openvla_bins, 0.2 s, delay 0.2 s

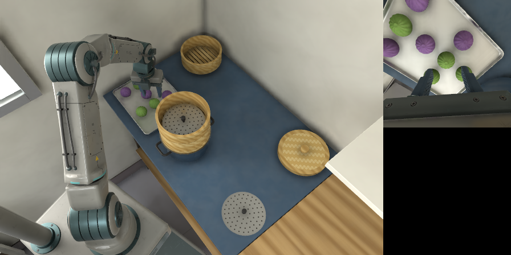R -157 -135 1203, 6 52 85, 99 9 -13, 54. Camera 1042, -5 -51 -86

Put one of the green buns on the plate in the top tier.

128 128 129 128 127 127 125
